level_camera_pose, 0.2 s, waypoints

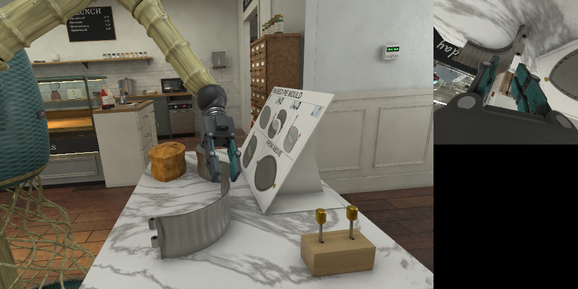R 7 215 553, 11 65 -75, 96 13 25, 37. Camera 316, -1 26 96, 100 6 0
R502554388511565425596513525037

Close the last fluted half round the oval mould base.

R502545391518568429590518540042
